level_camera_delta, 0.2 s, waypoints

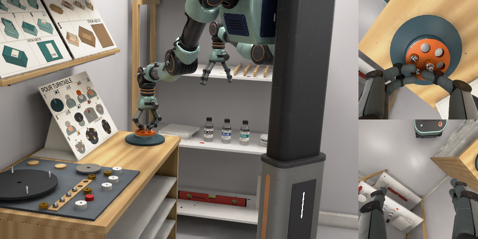R 184 369 2183, 0 100 0, -86 0 -51, 126, tips 0 -75 146, 12 74 147, -12 74 147. L -123 551 1979, -1 100 0, -86 0 -51, 8, tips 0 14 130, 12 -13 131, -12 -10 131. Base. Camera 595, 1 25 97, 100 -3 0

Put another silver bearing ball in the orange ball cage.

R500500500500500500500 L500480500500500500509t500504500i500496500m500493500 B500500500
